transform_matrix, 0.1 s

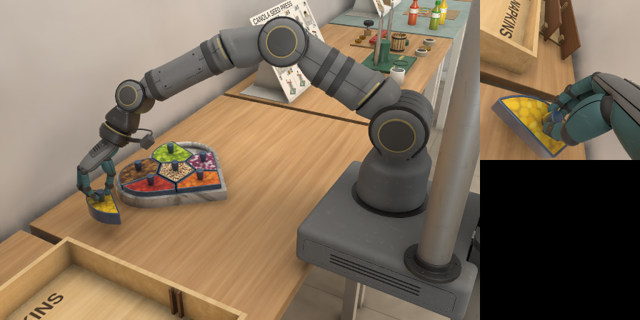R 581 284 896, 0 0 -100, 48 88 0, 11, tips 13 27 104, 20 51 105, 6 51 105. Base. Camera -122 829 1467, 47 -72 -51, -85 -53 -2
matrix: -0.875 0.484 0.003 0.581 0.484 0.875 -0.002 0.284 -0.003 -0.001 -1.000 0.896; gripper: 0.011; thumb: 0.013 0.027 0.104; index: 0.020 0.051 0.105; middle: 0.006 0.051 0.105
base: 0.000 0.000 0.000

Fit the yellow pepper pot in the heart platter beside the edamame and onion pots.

matrix: -0.732 0.681 0.002 0.582 0.681 0.732 -0.004 0.254 -0.004 -0.002 -1.000 0.923; gripper: 0.000; thumb: 0.014 0.037 0.102; index: 0.019 0.045 0.103; middle: 0.005 0.046 0.103
